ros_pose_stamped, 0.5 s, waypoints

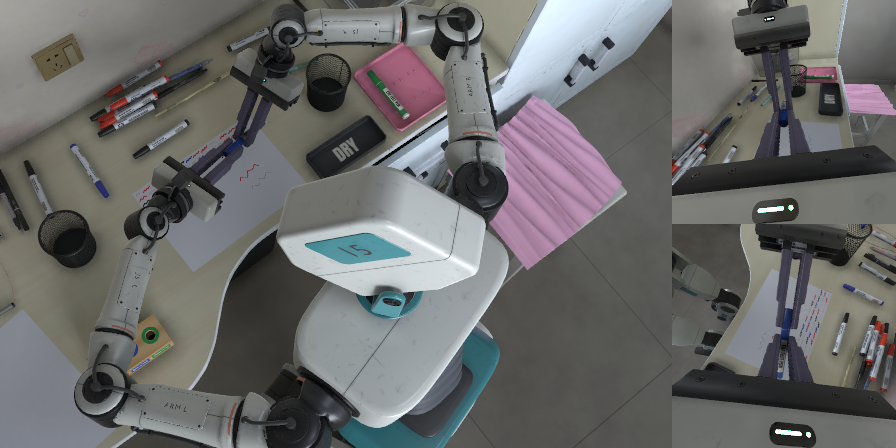R 487 -161 870, -2 55 -84, 100 4 0, 14. L 486 -122 877, 4 -92 -40, -100 -4 0, 14. Base. Camera 15 337 2335, 14 -30 -94, -80 -60 7
right_pose: {position: {x: 0.4871, y: -0.1612, z: 0.8701}, orientation: {x: -0.664, y: -0.691, z: -0.198, w: 0.204}}
right_gripper: {position: 0.0144}
left_pose: {position: {x: 0.4855, y: -0.1218, z: 0.8775}, orientation: {x: 0.601, y: -0.580, z: 0.397, w: 0.380}}
left_gripper: {position: 0.0143}
base: {forward: 0.0000, left: 0.0000, turn_left: 0.000}

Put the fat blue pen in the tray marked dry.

right_pose: {position: {x: 0.4872, y: -0.1611, z: 0.8702}, orientation: {x: -0.664, y: -0.690, z: -0.201, w: 0.207}}
right_gripper: {position: 0.0000}
left_pose: {position: {x: 0.4852, y: -0.1173, z: 0.8791}, orientation: {x: 0.601, y: -0.578, z: 0.398, w: 0.384}}
left_gripper: {position: 0.0343}
base: {forward: -0.0001, left: 0.0000, turn_left: 0.000}
